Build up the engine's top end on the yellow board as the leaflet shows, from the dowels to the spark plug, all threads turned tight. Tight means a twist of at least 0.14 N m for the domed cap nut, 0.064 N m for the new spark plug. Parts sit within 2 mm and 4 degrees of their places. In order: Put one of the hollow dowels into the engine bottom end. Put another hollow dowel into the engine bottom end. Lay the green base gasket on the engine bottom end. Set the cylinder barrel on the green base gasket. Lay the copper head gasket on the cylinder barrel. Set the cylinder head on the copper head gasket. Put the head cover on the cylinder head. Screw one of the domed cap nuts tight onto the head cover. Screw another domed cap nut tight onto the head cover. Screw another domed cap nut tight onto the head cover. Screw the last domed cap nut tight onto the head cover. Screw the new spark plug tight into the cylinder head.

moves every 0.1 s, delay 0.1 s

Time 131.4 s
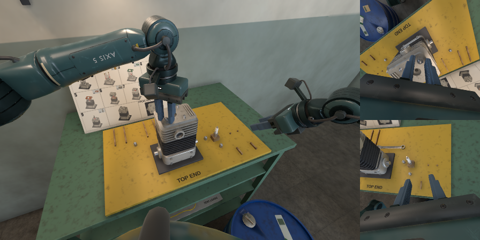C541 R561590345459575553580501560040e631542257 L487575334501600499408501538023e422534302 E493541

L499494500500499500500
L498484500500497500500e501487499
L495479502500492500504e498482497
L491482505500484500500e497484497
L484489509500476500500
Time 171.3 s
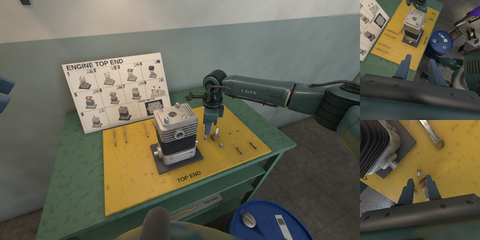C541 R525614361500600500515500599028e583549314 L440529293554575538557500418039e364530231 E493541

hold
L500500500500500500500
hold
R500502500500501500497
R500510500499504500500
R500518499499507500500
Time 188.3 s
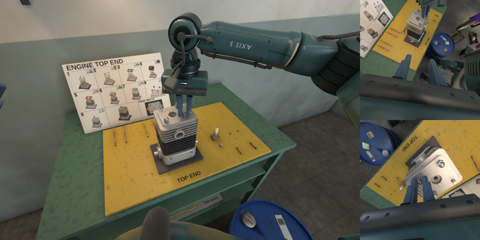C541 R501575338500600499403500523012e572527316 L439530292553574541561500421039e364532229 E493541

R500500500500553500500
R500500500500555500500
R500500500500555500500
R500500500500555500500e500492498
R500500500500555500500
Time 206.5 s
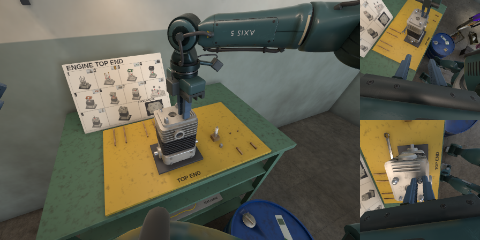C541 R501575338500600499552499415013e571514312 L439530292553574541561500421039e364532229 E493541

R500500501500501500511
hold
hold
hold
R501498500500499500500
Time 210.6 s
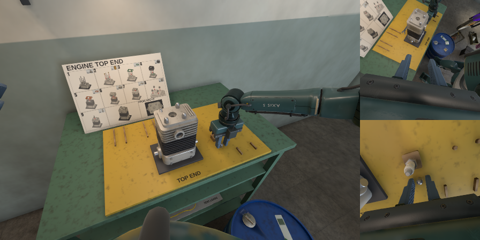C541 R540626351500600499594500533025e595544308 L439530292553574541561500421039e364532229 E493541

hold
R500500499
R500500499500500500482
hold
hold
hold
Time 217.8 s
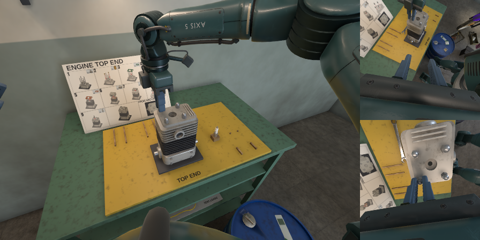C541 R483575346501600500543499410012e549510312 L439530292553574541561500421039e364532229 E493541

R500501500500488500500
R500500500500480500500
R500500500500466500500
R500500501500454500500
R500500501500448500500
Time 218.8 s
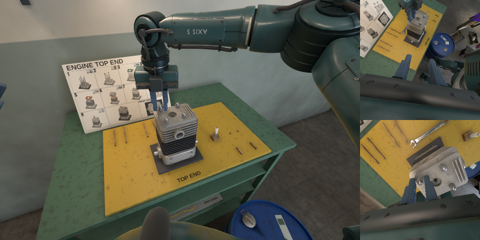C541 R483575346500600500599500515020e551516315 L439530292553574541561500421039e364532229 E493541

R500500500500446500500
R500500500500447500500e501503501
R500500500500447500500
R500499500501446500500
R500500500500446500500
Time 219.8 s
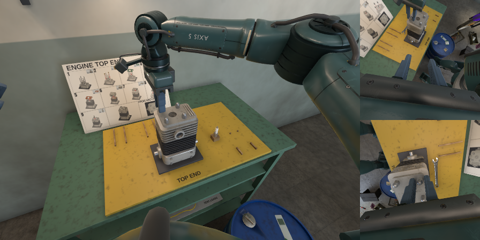C541 R482575346500600500449500586020e552523317 L439530292553574541561500421039e364532229 E493541

R500500500500447500500
R500500500500449500487
R500500500500465500500
hold
R499500500500504500500
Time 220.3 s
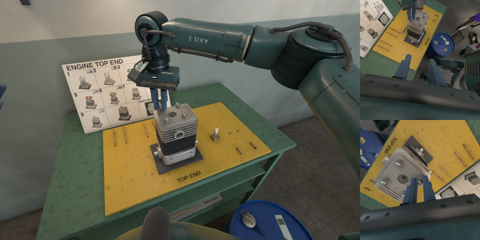C541 R483575346499600499401500517013e552526318 L439530292553574541561500421039e364532229 E493541

R499500500500518500500
R499500500500534500500e500493498
R499500500500547500500
R499500500500553500500
R499500500500555500500
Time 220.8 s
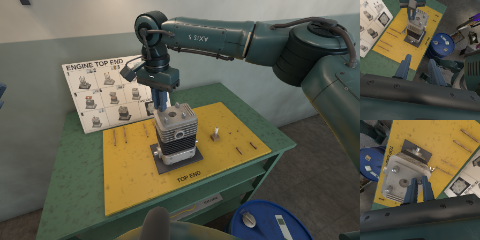C541 R483575346500600499417500556012e552523317 L439530292553574541561500421039e364532229 E493541

R499500500500555500500
R499500500500555500500
R499500500501554500500
R499500500501555500500
R499500500500555501500
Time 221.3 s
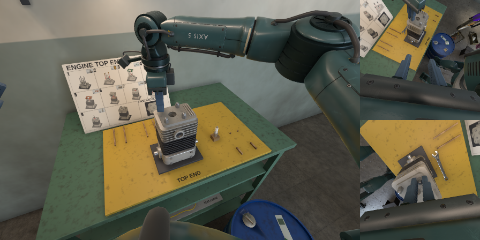C541 R483575346500600500502500600012e552521317 L439530292553574541561500421039e364532229 E493541

R499500500500555501500e499492498
R499500500500554500500
R499500500500555500500
R499500500500555500500
R499500500500554500500
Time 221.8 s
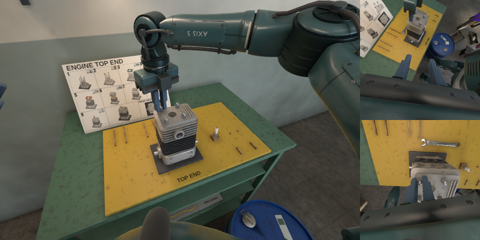C541 R483575346500600500585500553012e551518315 L439530292553574541561500421039e364532229 E493541

R499500500501554501500e499489496
R499500500501555501500
R499500500500555500500
R499500500500555500500
R499500500500555501500
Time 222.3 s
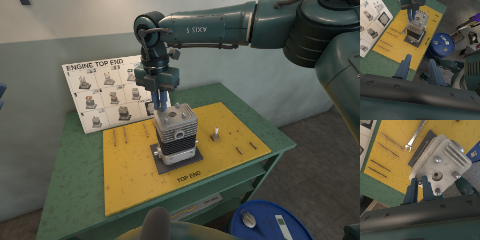C541 R483575346501600500591499458012e550513314 L439530292553574541561500421039e364532229 E493541

R499500500500551501500
R499500500500532500500
R499500500500512500500
hold
hold
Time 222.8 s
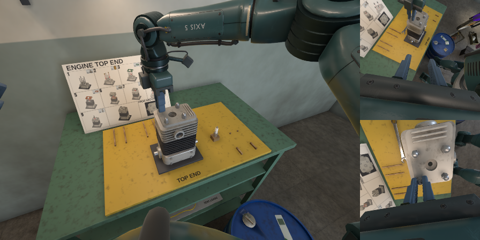C541 R483575346501600500543499410012e549511313 L439530292553574541561500421039e364532229 E493541

R499500500500498500510
R499500500500495501508
R500500500500488500500
R501500500500480500500
R501500500500466500500
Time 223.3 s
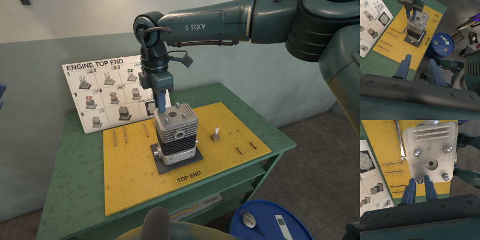C541 R482575346501600500553499415020e549511313 L439530292553574541561500421039e364532229 E493541

R501500501500454500500
R500500501500448500500
R500500500500446500500
R500500499500446499500
R500500500500446499500
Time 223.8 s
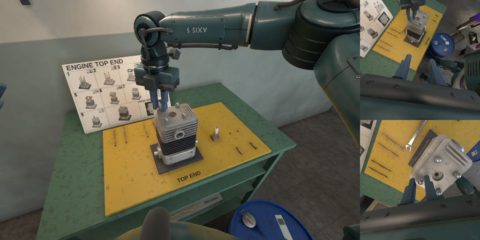C541 R482575346500600500597500475020e551515314 L439530292553574541561500421039e364532229 E493541

R500500500500446500500e501505502
R500500500500446500500
R500500500500447500500
R500500500500447500500
R500500500500446500500
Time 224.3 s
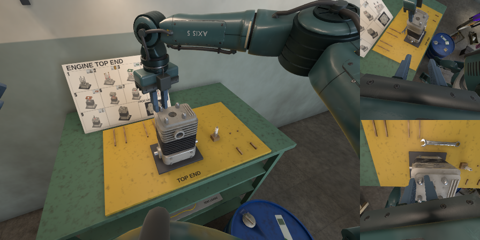C541 R482575346500600500574500567020e551518316 L439530292553574541561500421039e364532229 E493541

R500500500500446500500
R500500500500446500500
R500500500500446500500
R500500500500446500500
R500500500500446500500e499502501
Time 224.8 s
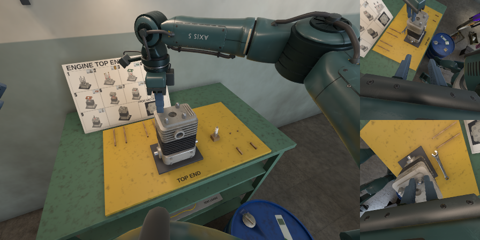C541 R482575346500600500476500597020e552523317 L439530292553574541561500421039e364532229 E493541

R500500500500447500500
R500500500500447500500
R500500500500446499500
R500500500500449499487
R499500500500466500500
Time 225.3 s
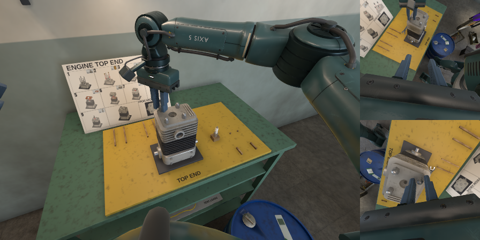C541 R483575346500600500410500544020e552524317 L439530292553574541561500421039e364532229 E493541

R500500500500486501500
R499500500500504500500
R499500500500518500500
R499500500500534500500
R499500501500547500500
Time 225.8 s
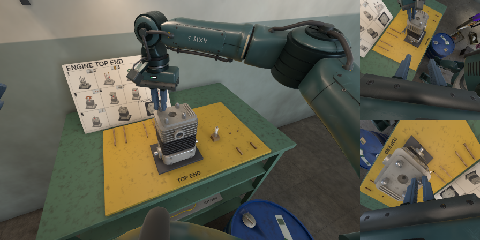C541 R482575346500600499403500526012e552525317 L439530292553574541561500421039e364532229 E493541

R500500501501554500500
R500500500501555501500e502491498
R500500500500555501500
R500500500500555500500
R500500500500555500500
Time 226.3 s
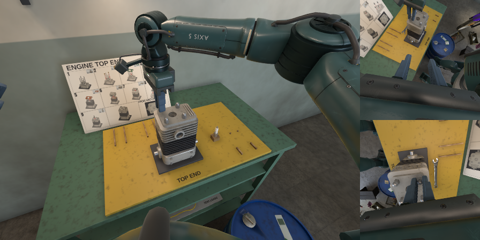C541 R483575346500600500463500593012e552522317 L439530292553574541561500421039e364532229 E493541

R500500500500555500500
R500500500500555500500
R500500500500554500500
R500500500500554500500
R500500500500555500500
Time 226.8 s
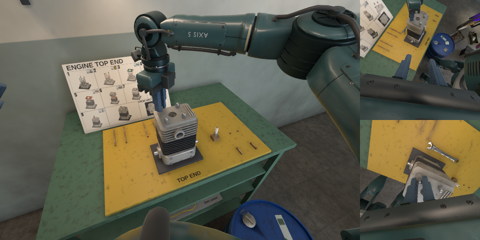C541 R483575346500600500558500582012e551519316 L439530292553574541561500421039e364532229 E493541

R500500500500555500500e498491497
R500500500500555500500
R500500500500555500500
R499500500500554500500
R499500500500555500500
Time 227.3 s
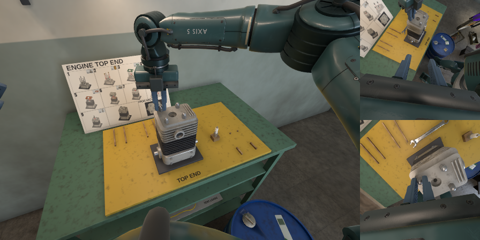C541 R483575346501600500599499486012e550515314 L439530292553574541561500421039e364532229 E493541

R499500500501555500500
R499500500501555500500
R499500500500551501500e497489495
R499500500500532501500
R499500500500512500500
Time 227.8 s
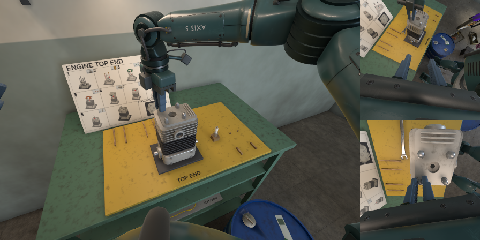C541 R483575346501600500552499415012e549511313 L439530292553574541561500421039e364532229 E493541

hold
hold
R499500500500498500510
R499500500500495500508
R500500500500488500500
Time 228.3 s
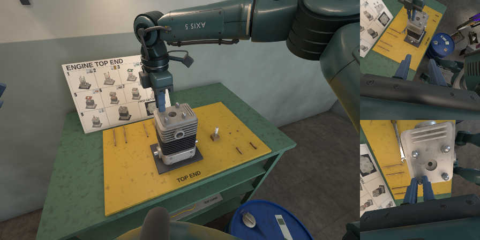C541 R483575346501600500543499410017e549510312 L439530292553574541561500421039e364532229 E493541

R500500500500479500500
R501500500500466500500
R500500500500454500500
R500500500500448500500
R500500500500446500500
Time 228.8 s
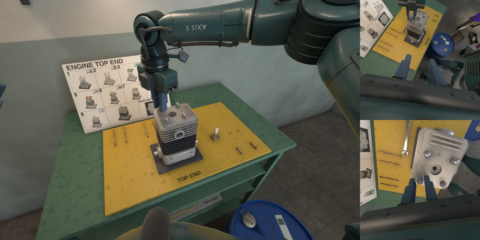C541 R483575346500600500580499440020e550513313 L439530292553574541561500421039e364532229 E493541

R500500500500446500500
R500501500500446500500
R500500500500446500500
R500500500501446500500
R500500500501446500500
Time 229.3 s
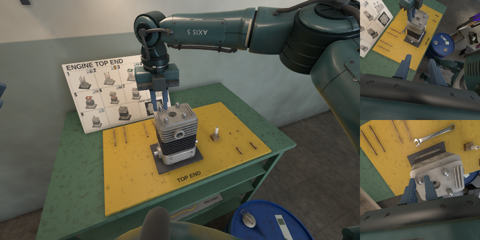C541 R483575346500600500590500543020e551518316 L439530292553574541561500421039e364532229 E493541

R500500500500447500500
R500500500500447499500
R500500500500446499500
R500500500500446500500e501503501
R500500500500447500500
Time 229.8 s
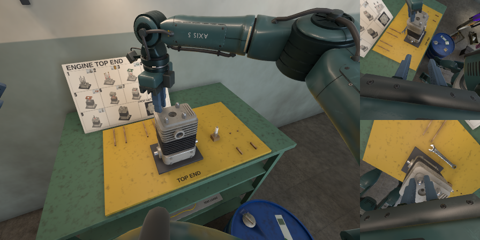C541 R482575346500600500525500597020e552521316 L439530292553574541561500421039e364532229 E493541

R500500500500447500500
R500500500500446500500
R500500500500446500500
R500500500500446499500
R500500500500446499500
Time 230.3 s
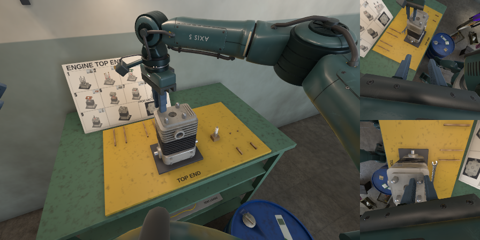C541 R482575346499600500434500575020e552524317 L439530292553574541561500421039e364532229 E493541

R500500500500450500487
R500500500500466500500
hold
R499500500500504500500
R499500500500517500500
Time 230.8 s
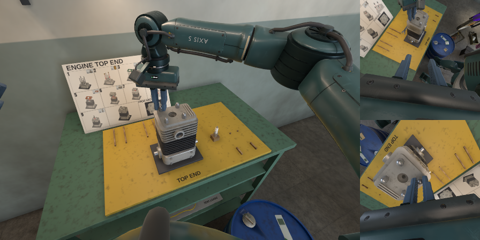C541 R483575346500600500401500516012e552526318 L439530292553574541561500421039e364532229 E493541

R499500500500534500500
R499500500500547500500e500493498
R499500500500554500500
R499500500500555501500
R499500500500555501500
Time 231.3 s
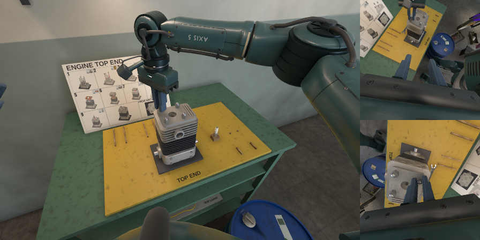C541 R483575346500600500430500572012e552523317 L439530292553574541561500421039e364532229 E493541

R499500500500554501500
R499500500500554500500
R499500500500555500500
R499500500500555500500e499491497
R499500500501555500500
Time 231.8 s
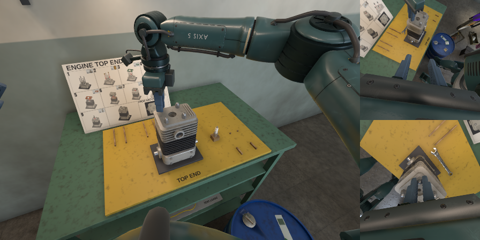C541 R483575346500600500522500598012e551521317 L439530292553574541561500421039e364532229 E493541

R499500500501555500500
R499500500500554501500
R499500500500555501500
R499500500500555501500
R499500500500554500500
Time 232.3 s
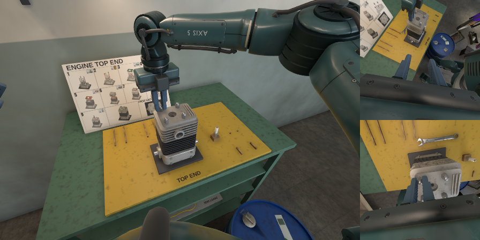C541 R483575346500600500594500535012e551517315 L439530292553574541561500421039e364532229 E493541

R499500500500554500500
R499500500500555500500
R499500500500555500500e497490496
R499500500500555500500
R499500500500551500500
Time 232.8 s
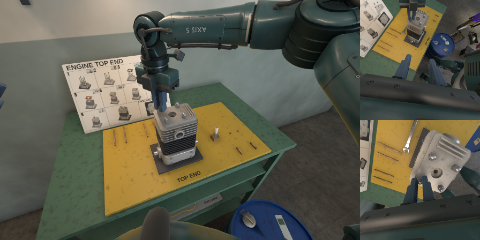C541 R483575346501600499580499440012e550513314 L439530292553574541561500421039e364532229 E493541

R499500500500533500500
hold
hold
hold
R499500500501498500510
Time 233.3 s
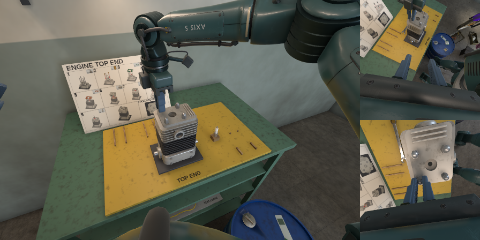C541 R483575346501600499543499410012e549511313 L439530292553574541561500421039e364532229 E493541

R499500500501495500508
R500500500500488500500
R501500500499479500500
R501500501500466500500
R500500501500454500500
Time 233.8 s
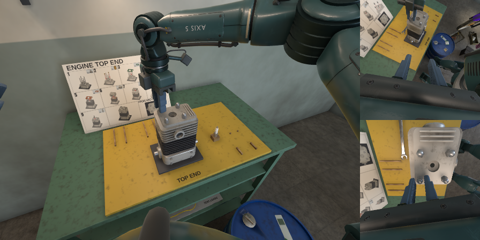C541 R482575346501600500562499422020e549512313 L439530292553574541561500421039e364532229 E493541

R500500500500448500500
R500500500500446500500
R500500500500446500500
R500500500500446500500
R500500500500446500500e501503501
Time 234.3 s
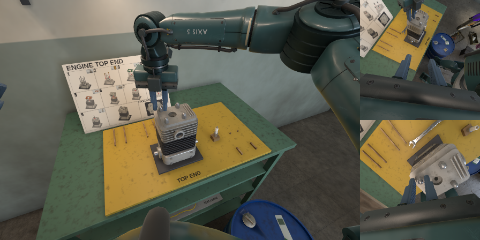C541 R482575346500600500600500505020e551516315 L439530292553574541561500421039e364532229 E493541

R500500500500446500500
R500500500501446500500
R500500500501447500500
R500500500500447499500
R500500500500446499500
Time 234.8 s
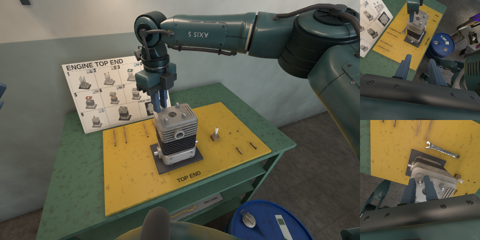C541 R482575346500600500552500585020e552519316 L439530292553574541561500421039e364532229 E493541

R500500500500446500500
R500500500500446500500
R500500500500447500500
R500500500500447500500
R500500500500446499500
